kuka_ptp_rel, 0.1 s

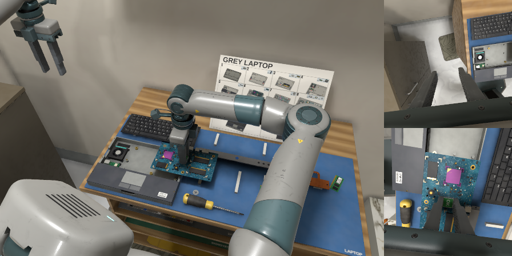R joints 100 28 -97 106 -82 86 -3, 571 -96 901, -1 0 -100, 98 -18 -1, 23. L joints 122 34 -105 60 111 -106 15, 698 339 1154, 0 -1 -100, -19 -98 1, 52. Torso joints 606. Base. Camera -56 -180 1696, 69 6 -72, 8 -100 0

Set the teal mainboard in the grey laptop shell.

R: PTP_REL {A1 -0.52, A2 -2.82, A3 0.09, A4 -2.36, A5 -0.22, A6 -0.13, A7 0.49}
R: GRIP(15.9)
L: PTP_REL {A1 -0.01, A2 0.02, A3 0.00, A4 0.06, A5 0.00, A6 0.03, A7 0.03}
